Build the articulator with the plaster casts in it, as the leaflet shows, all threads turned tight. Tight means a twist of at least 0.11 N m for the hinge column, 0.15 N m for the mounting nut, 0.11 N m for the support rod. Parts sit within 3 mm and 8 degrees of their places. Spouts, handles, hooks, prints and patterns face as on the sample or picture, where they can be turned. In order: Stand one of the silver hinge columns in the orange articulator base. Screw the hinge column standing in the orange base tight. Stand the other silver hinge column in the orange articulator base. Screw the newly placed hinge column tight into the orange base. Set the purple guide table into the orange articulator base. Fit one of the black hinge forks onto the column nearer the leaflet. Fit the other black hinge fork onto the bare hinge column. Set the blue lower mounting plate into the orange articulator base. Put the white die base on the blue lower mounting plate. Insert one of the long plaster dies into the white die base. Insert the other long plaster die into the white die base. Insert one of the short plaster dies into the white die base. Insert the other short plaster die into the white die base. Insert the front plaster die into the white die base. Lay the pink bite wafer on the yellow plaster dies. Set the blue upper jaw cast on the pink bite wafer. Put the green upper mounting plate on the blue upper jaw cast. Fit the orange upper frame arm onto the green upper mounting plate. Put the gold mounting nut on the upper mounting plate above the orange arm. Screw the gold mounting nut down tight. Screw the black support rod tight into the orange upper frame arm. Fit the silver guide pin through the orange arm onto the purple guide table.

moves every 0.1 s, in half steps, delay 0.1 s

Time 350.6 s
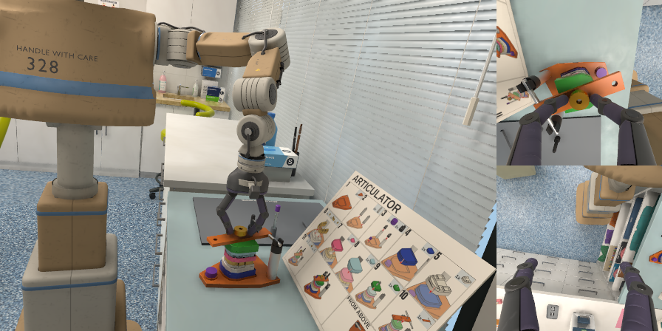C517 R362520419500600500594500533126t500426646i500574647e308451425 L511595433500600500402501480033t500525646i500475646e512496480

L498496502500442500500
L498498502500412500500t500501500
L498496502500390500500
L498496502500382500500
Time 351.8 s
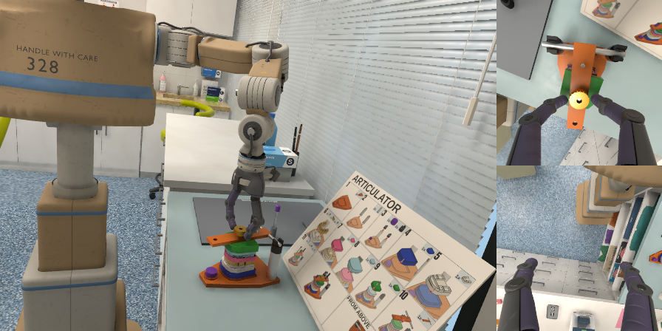C517 R362520419500600500594500533126t500426646i500574647e308451425 L511594433500600500565500424035t500526646i500474646e514503482

L498496502500380500500e497496496
L497498504500378500500
L496496501500380500500e497498494
L496496501500378502500
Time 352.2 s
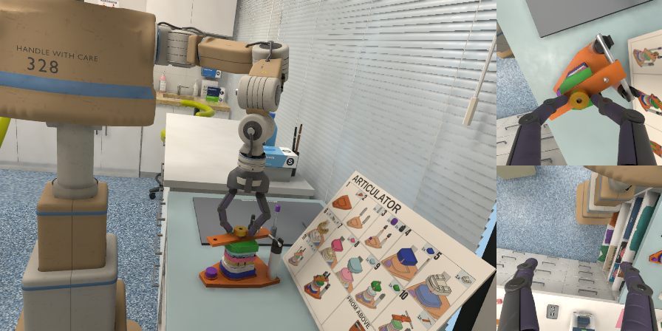C517 R362520419500600500594500533126t500426646i500574647e308451425 L511594433500600500600500499035t500526646i500474646e514503482

Re502500500 L498494502500378502500e497496494
L497496504500380500500
L498496502500378500500e497498496
L498498502500378500500
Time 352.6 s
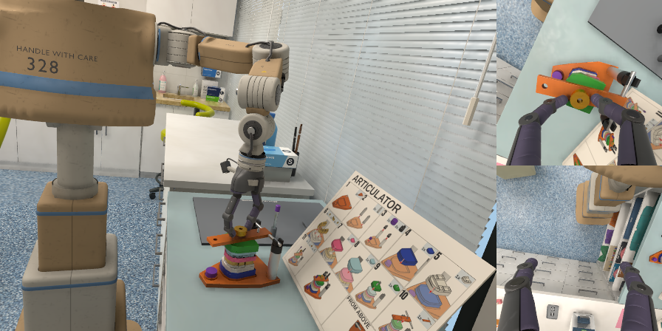C517 R362520419500600500594500533126t500426646i500574647e308451425 L510594433500600500559500581035t500526646i500474646e514503482

L498496502500376500500e497496494
L497496504500376500500
L498496502500382500500e495494493
L497498504500396502500
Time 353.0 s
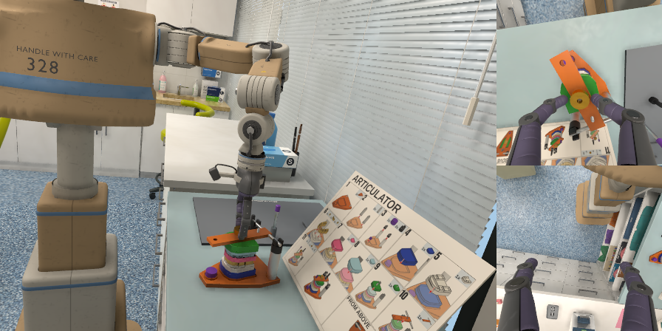C517 R362520419500600500594500533126t500426646i500574647e308451425 L510594433500600500476500597035t500526646i500474646e514503482

L498496502500418500500
L497498504500452500500
hold
L498496502500498500500
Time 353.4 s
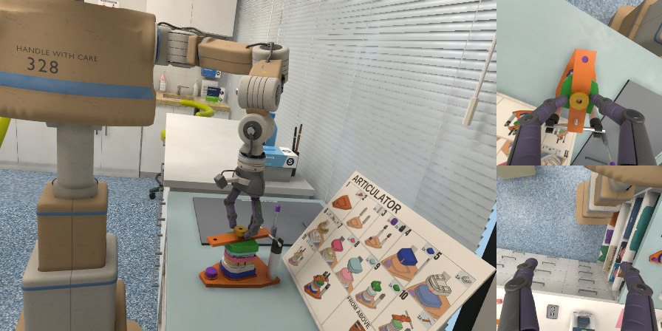C517 R362520419500600500594500533126t500426646i500574647e308451425 L510594433500600500434500575035t500526646i500474646e514503482

hold
hold
Lt500496500i500505500
hold
hold
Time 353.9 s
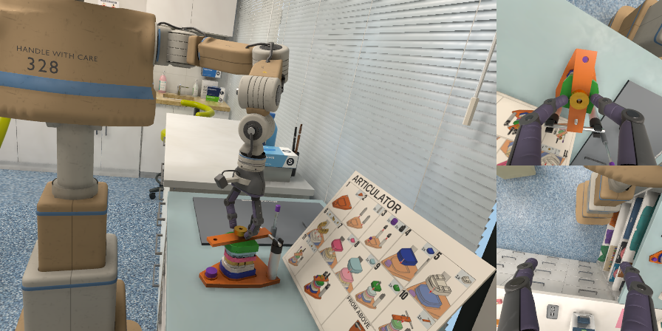C517 R362520419500600500594500533126t500426646i500574647e308451425 L511594433500600500434500575032t500525646i500476646e514503482

Lt500496500i500504500
Li500504500
Lt500501500i500501500
Lt500495498i500510497
Lt500488496i500519493
L498498502500504500500t500483494i500525489
L496498503500528500500i500523490
L496498503500558500500t500483494i500524490e497490492
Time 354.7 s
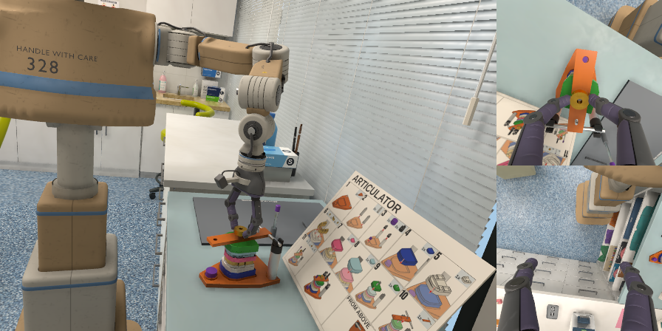C517 R362520419500600500594500533126t500426646i500574647e308451425 L511594433500600500435500576024t500521645i500481646e514503482

L498500502500588500500
L498500502498610500500t500484494
L498500502498618500500
L498500502500622500500e493482489
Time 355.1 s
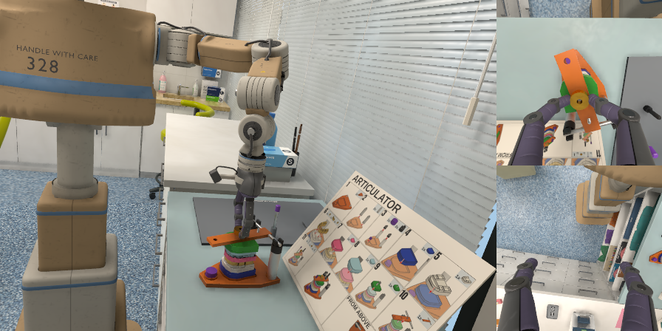C517 R362520419500600500594500533126t500426646i500574647e308450425 L510594433500600500485500599023t500520645i500481646e514501482

L498500502500622498500
L498500502500624498500
L500500502500624500500
L500500502500620500500e495502493
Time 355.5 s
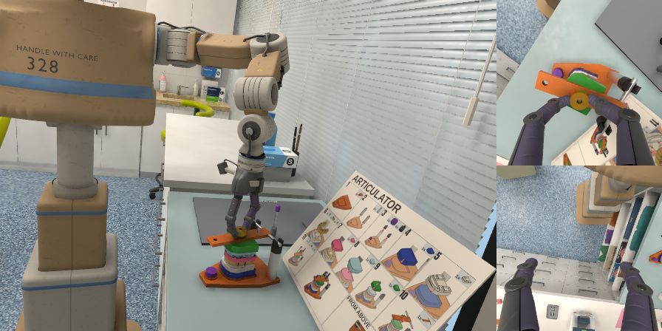C517 R362520419500600500594500533126t500426646i500574647e308450425 L510594433500600500565500576023t500520645i500481646e513498480

L500500502498622500500
L498500502498622500500e502508500
L498498502500622500500
L500500502500622500500e499506496
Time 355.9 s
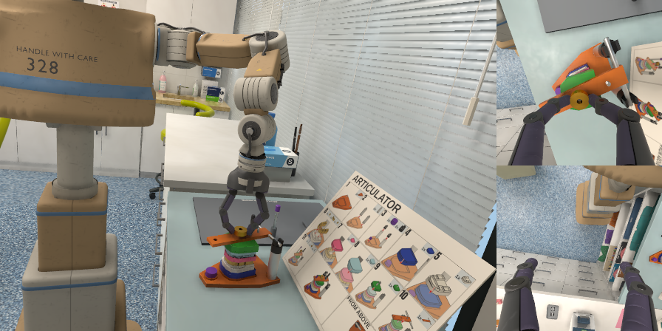C517 R362520419500600500594500533126t500426646i500574647e308450425 L511594433500600500600500500023t500520645i500481646e513497481

L498500502500624500500
L498500502498622500500e497502496
L498500502498624498500e497502496
L498500502498622498500
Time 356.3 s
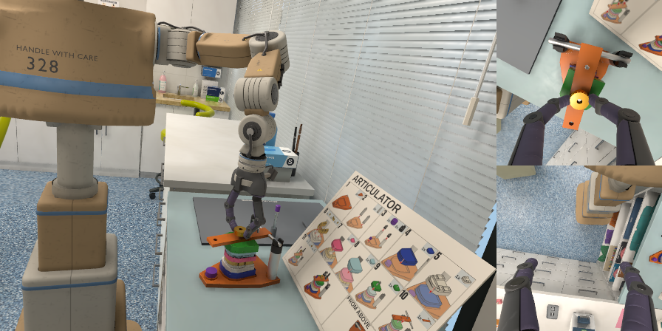C517 R362520419500600500594500533126t500426646i500574647e308450425 L511595433500600500566501425023t500520645i500481646e513497480

L498498502500620500500e499506496
L498498502500622500500
L498500502500624500500e500508498
L496500501500624498500
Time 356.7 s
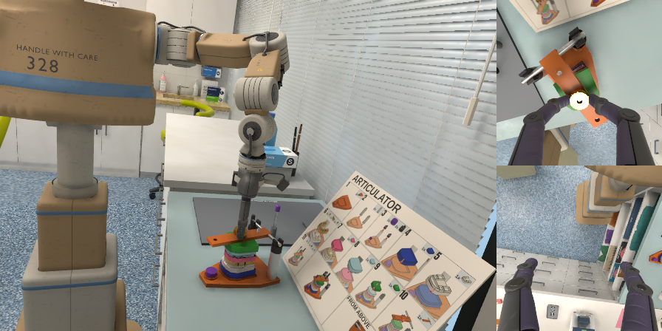C517 R362520419500600500594500533126t500426646i500574647e308450425 L511594433500600500498500400023t500520645i500481646e513497480

L498500502500622500500e500504498
L498498502500618500500
L498500502498600500500
L498500502498580500500
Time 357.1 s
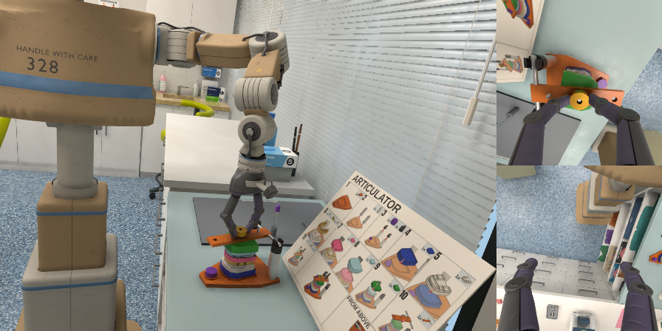C517 R362520419500600500594500533126t500426646i500574647e308451425 L511595433500600501416500446023t500520645i500481646e513497480

L497500504500548500500
hold
hold
hold
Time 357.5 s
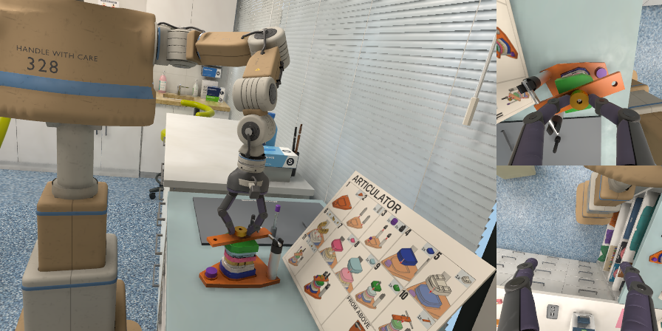C517 R362520419500600500594500533126t500426646i500574647e308451425 L511595433500600500402500481023t500520645i500481646e512495480

Lt500488495i500518493
Lt500496499i500506498
Lt500501500i500499500
Lt500503500i500497500
Lt500504500i500496500
L498496502
hold
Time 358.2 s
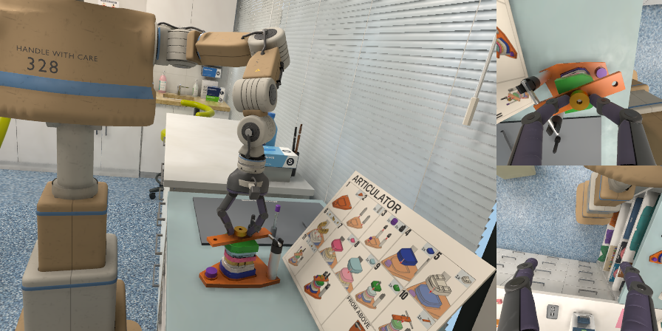C517 R362520419500600500594500533126t500426646i500574647e308451425 L511595433500600500402500481029t500523645i500478646e512496480

Li500498500
Lt500501500
Li500498500
L498498502500496500500
L498498502500472500500
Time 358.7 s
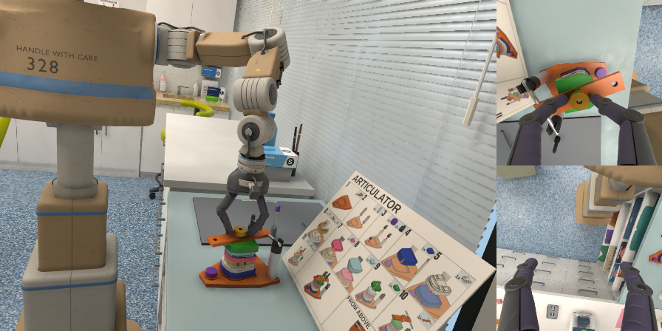C517 R362520419500600500594500533126t500426646i500574647e308450425 L511595433500600500402500480035t500526646i500475646e512496480

L498496502500442500500
L497496504500410500500
L498496502500390500500
L498496502500380500500
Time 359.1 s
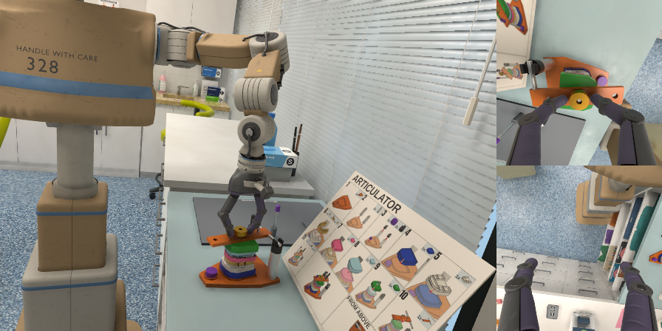C517 R362520419500600500594500533126t500426646i500574647e308450425 L511595433500600500421500438035t500526646i500474646e513497480

L498498502500378500500
L497498504500376500500
L498496502500378500500
L498496502500380500500
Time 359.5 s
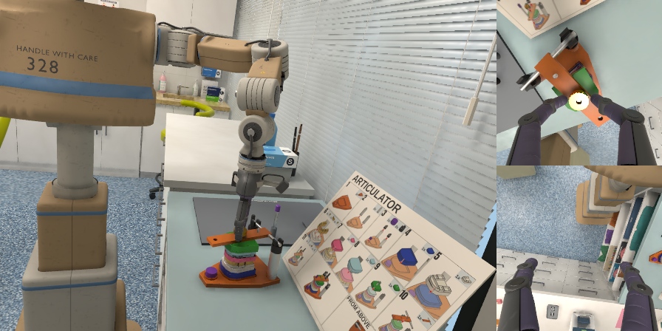C517 R362520419500600500594500533126t500426646i500574647e308450425 L511595433500600500495500400035t500526646i500474646e514502481

L498496502500378500500e497500496
L496496501500380500500
L496496501500378500500e495494493
L497498504502376500500
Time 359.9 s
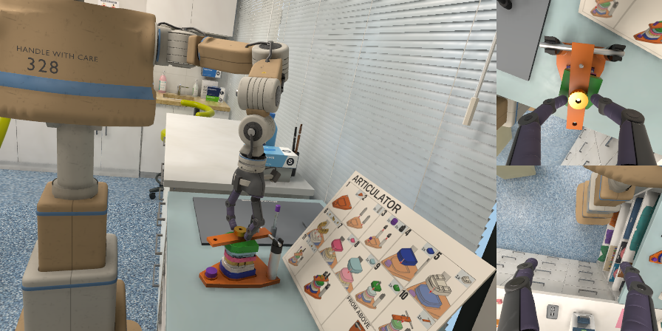C517 R362520419500600500594500533126t500426646i500574647e308451425 L511595433500600500564500423036t500526646i500474646e514503482

L498496502500378500500e497498494
L497498504500380500500
L496494501500380500500e497496494
L496496501500376500500
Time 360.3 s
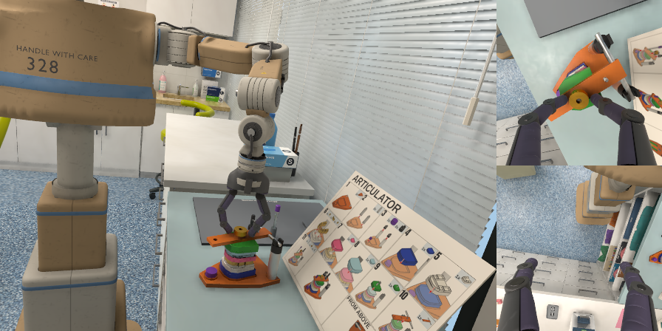C517 R362520419500600500594500533126t500426646i500574647e308451425 L511595433500600500600500510036t500526646i500474646e514503482

L498496502500378500500e497496494
L497498504500376502500
L498494502500380502500e499496496
L497496504500378500500
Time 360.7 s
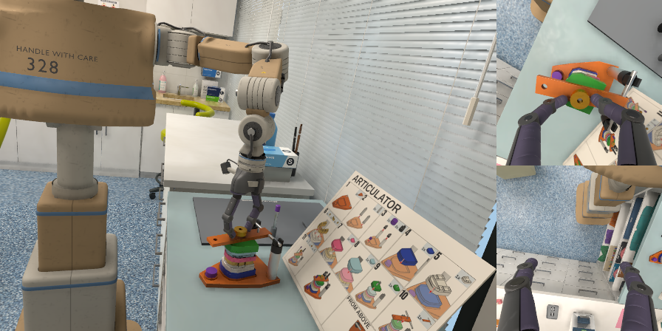C517 R362520419500600500594500533126t500426646i500574647e308451425 L511595433500600500567500574036t500526646i500474646e514503482

L498496500500378500500e497500494
L497498504500376500500
L498496502500382500500e499500494
L496496503500396500500e497496496
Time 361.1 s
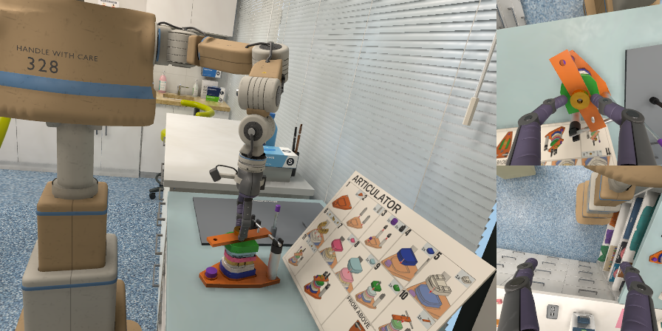C517 R362520419500600500594500533126t500426646i500574647e308450425 L511594433500600500476500597036t500526646i500474646e514503482

L496496501500420500500
L498496502500452500500
L498496502500482500500
hold
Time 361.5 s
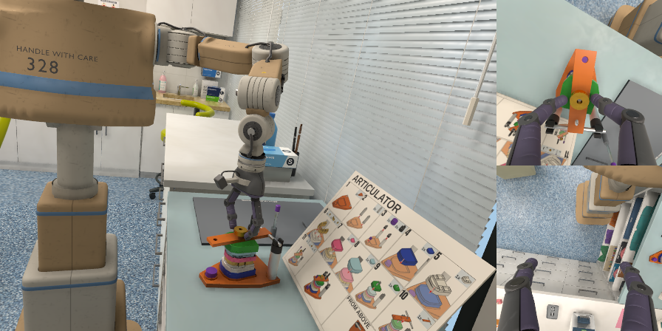C517 R362520419500600500594500533126t500426646i500574647e308451425 L511594433500600500434500575036t500526646i500474646e514503482

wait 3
L497498504
hold
hold
L497496504
hold
hold
Lt500496500i500504500
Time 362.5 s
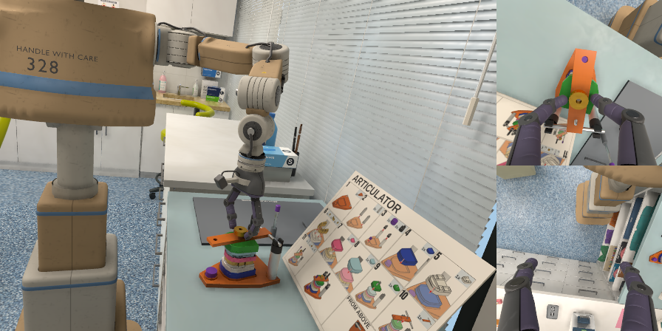C517 R362520419500600500594500533126t500426646i500574647e308451425 L510594433500600500434500575036t500526646i500474646e515503482

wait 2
Lt500496500i500504500
Li500504500
Lt500496500i500501500
Lt500495498i500509497
Lt500488496i500519493
Lt500483493i500527488
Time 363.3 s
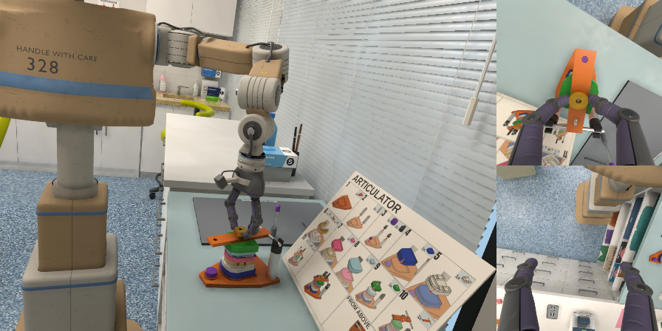C517 R362520419500600500594500533126t500426646i500574647e308451425 L510594433500600500434500575025t500520646i500478646e515503482

Li500526489
L498496502500516500500t500482493i500526489
L498498502500542500500
L498500502500574500500
L498500502498600500500e495486493
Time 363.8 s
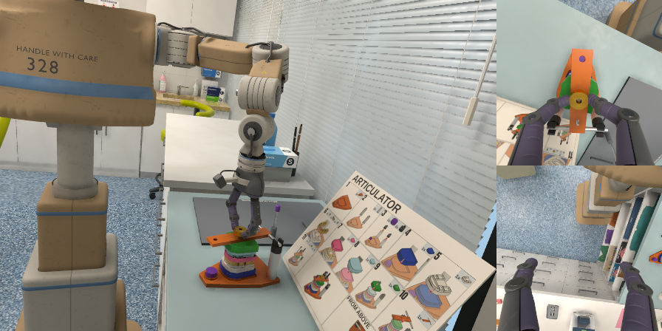C517 R362520419500600500594500533126t500426646i500574647e308451425 L511595433500600500444500583023t500519645i500480646e514503482

L498500502498616500500
L498500502500622500500
L498500502500622498500
L498500502500624500500e490480487
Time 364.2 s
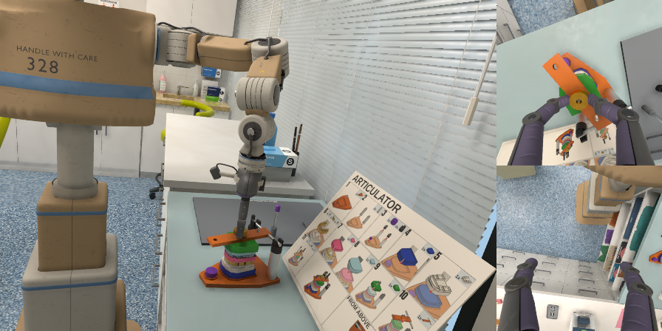C517 R362520419500600500594500533126t500426646i500574647e308451425 L511595433499600500516500599023t500519645i500480646e514500481

L498500502500622500500e491488489
L498500502500622500500
L498500502498624500500e497506496
L498500502498622500500
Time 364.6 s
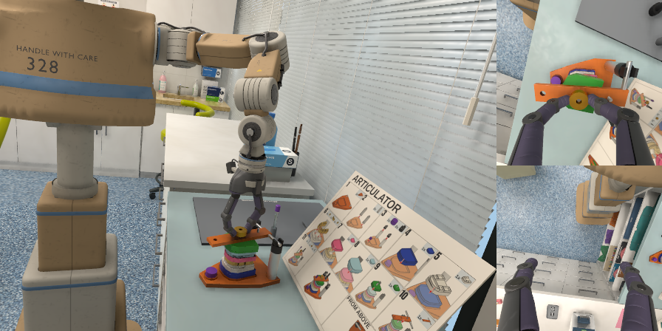C517 R362520419500600500594500533126t500426646i500574647e308451425 L511595433500600501580500561023t500519645i500480646e513497480

L498500502500622500500e499506496
L498500502500622500500e499508496
L498500502500624500500
L497500504498624500500e498504498
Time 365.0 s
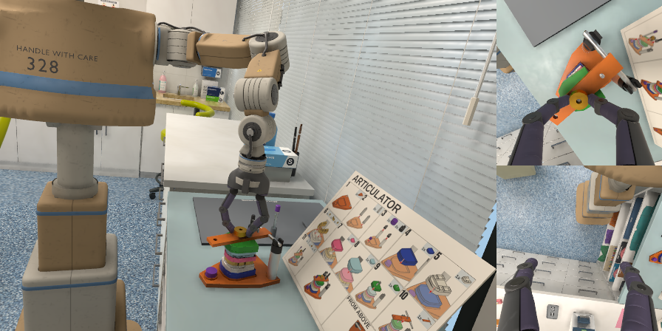C517 R362520419500600500594500533126t500426646i500574647e308451425 L511595433500600500595501469023t500519645i500480646e513498480

L497500504498624498500
L497500504500620498500e500506498
L498500502500624498500
L497500504500622500500e497506496
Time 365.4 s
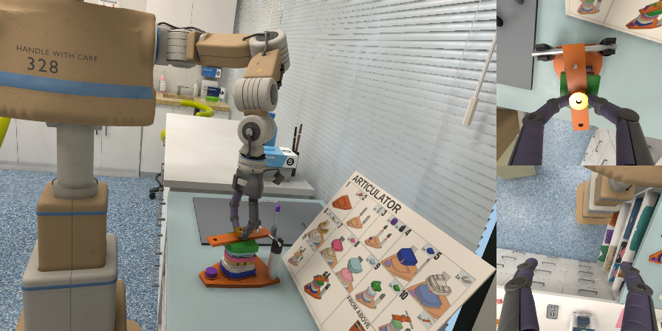C517 R362520419500600500594500533126t500426646i500574647e308451425 L511595433500600500539500408023t500519645i500480646e513497480

L497500504500624500500
L499500504500622500500e500504498
L499500504500620500500
L499500504500622500500e500504498
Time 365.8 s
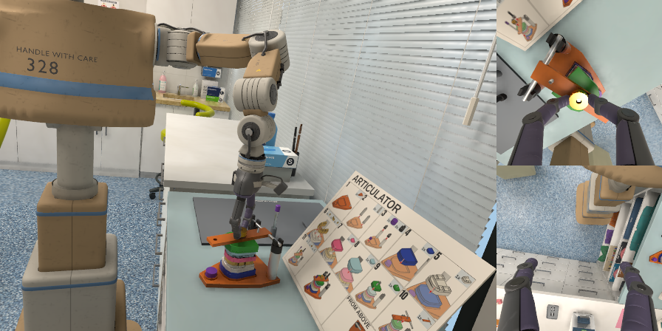C517 R362520419500600500594500533126t500426646i500574647e308451425 L511595433500600500455500411023t500519645i500480646e513497480

L498500502500614500500
L497500504500592500500e500508498
L497500504500564500500
L499500504500532500500
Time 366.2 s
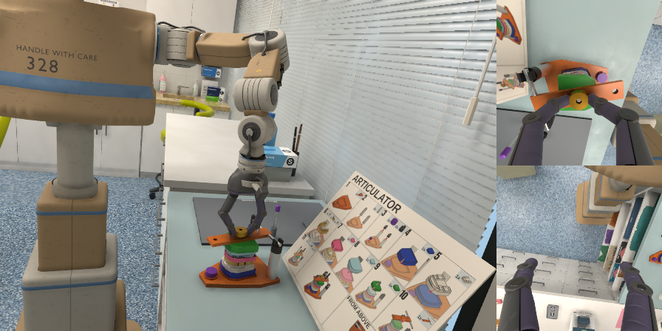C517 R362520419500600500594500533126t500426646i500574647e308450425 L511595433500600500406500467023t500519645i500480646e513497480

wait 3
Lt500491497i500513496
Lt500499500i500501500
Lt500502500i500498500
Lt500504500i500496500
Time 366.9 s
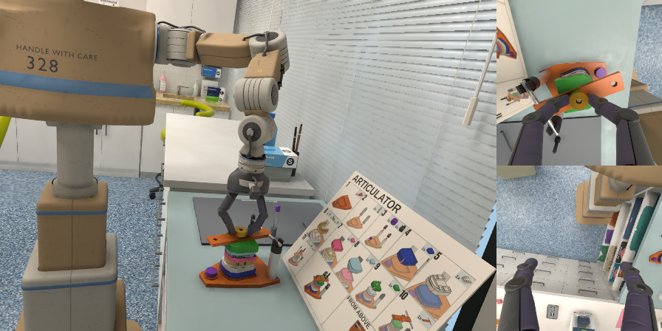C517 R362520419500600500594500533126t500426646i500574647e308450425 L511595433500600500402500481024t500520646i500479646e513497480

hold
hold
Li500497500
hold
L498496502498486500500
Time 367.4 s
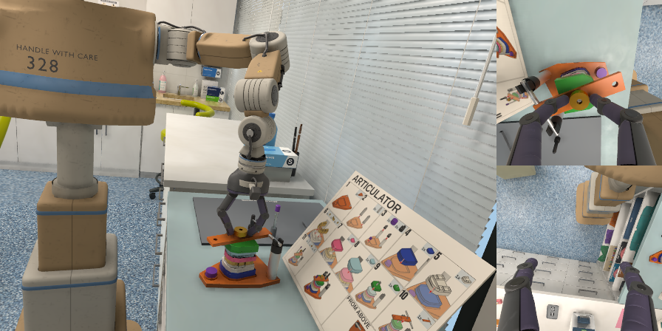C517 R362520419500600500594500533126t500426646i500574647e308450425 L511595433500600500402500480031t500524646i500476646e513497480

L498496502498460500500
L498496502500430500500t500501500
L498496502500408500500t500502500i500500501
L498496502500392500500
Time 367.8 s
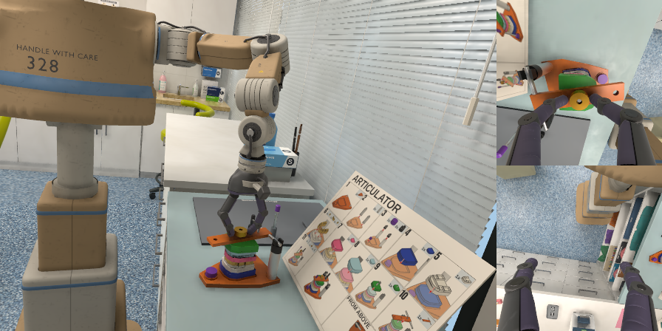C517 R362520419500600500594500533126t500426646i500574647e308450425 L511595433500600500414500449033t500524646i500475646e514499481

L497496504500388500500i500500501
L498496502500388500500
L498496502500386500500
L498498502502388500500
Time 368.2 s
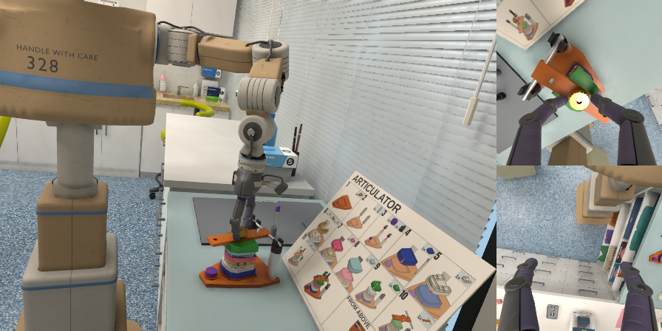C517 R362520419500600500594500533126t500426646i500574647e308450425 L511595433500600500475500403035t500526646i500474647e514502482

L498496502502386500500e493502491
L496496501500386500500
L496494501500388500500e497496494
L497496504500386500500
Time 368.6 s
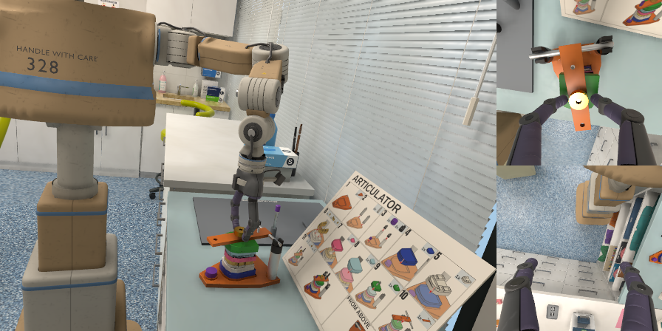C517 R362520419500600500594500533126t500426646i500574647e308451425 L511595433500600500543500410035t500526646i500474647e514504482

L498496502500386500500e495492493
L497498504500388500500
L498496502500386500500e497496494
L497496504500384500500
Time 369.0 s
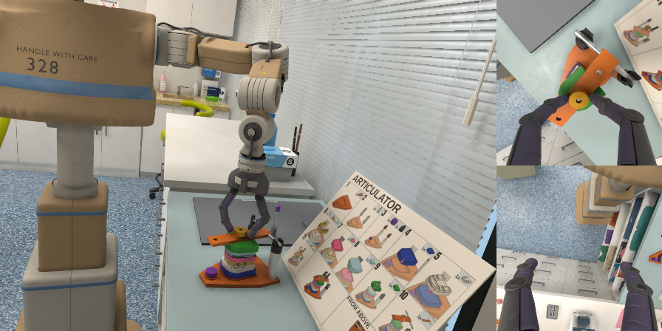C517 R362520419500600500594500533126t500426646i500574647e308451425 L511595433500600500597500478035t500526646i500474647e514503482

L498494502500388500500e497496494
L497496504500394500500
L498496500500414500500
L498498502500440500500
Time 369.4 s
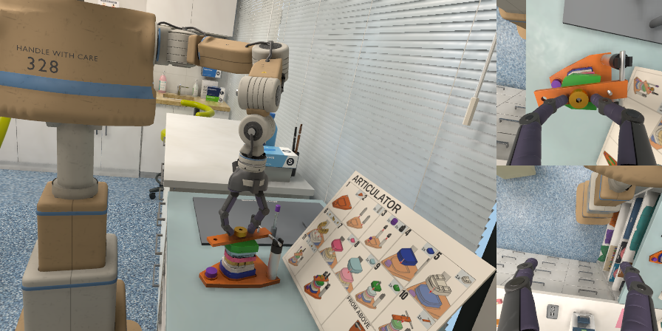C517 R362520419500600500594500533126t500426646i500574647e308450425 L511595433500600500586500551035t500526646i500474647e514503482

L498498502500472500500
L497496504
hold
L498496502
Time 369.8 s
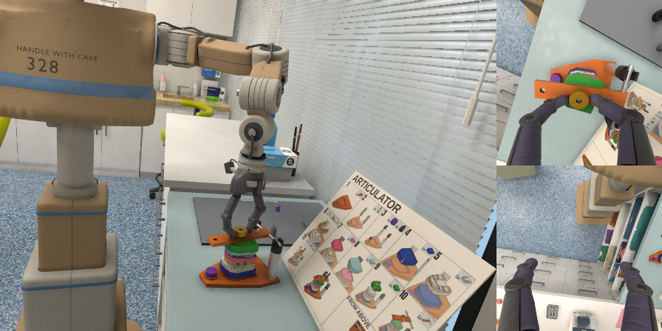C517 R362520419500600500594500533126t500426646i500574647e308450425 L511595433500600500575500566035t500526646i500474647e514504482

Lt500496500i500505500
hold
Lt500496500i500505500
Lt500496500i500505500
Lt500496501i500501500
Lt500494498i500510496
